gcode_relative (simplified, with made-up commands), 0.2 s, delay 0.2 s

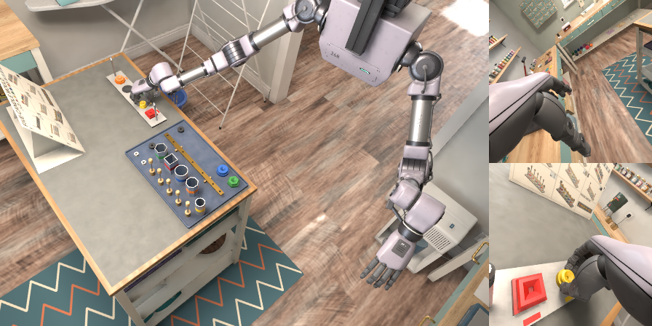R 464 -737 33, -1 -6 -100, 57 -82 4, 24, tips 15 25 124, 22 63 125, 5 65 125, -12 43 56, -28 40 51. L 592 425 292, 0 0 -100, -100 0 0, 96, tips 15 12 123, 26 -105 124, 5 -106 125, -16 -106 122, -40 -102 103. Base. Camera 1174 277 1292, -49 -29 -82, -61 78 9

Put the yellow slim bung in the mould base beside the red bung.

T1 G91 G1 X-0.1 Y0.1 Z3.9 A0.0 B0.0 C0.0 S24.9
T1 M100 (thumb) -1.5 -14.6 3.0
T1 M100 (index) 0.5 6.1 1.0
T1 M100 (middle) 0.0 8.0 2.5
